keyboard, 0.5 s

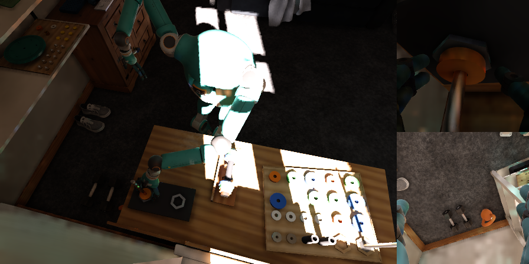R -421 991 953, -1 100 1, 83 1 -56, 126, tips 0 -75 146, 12 74 147, -12 74 147. L -309 1132 269, -36 86 -35, 81 11 -57, 77, tips 0 47 146, 12 -47 147, -12 -48 146. Base. Camera 1181, -4 88 48, 100 4 0

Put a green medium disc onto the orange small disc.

L> d16 r17 w9 middle 0 2 0
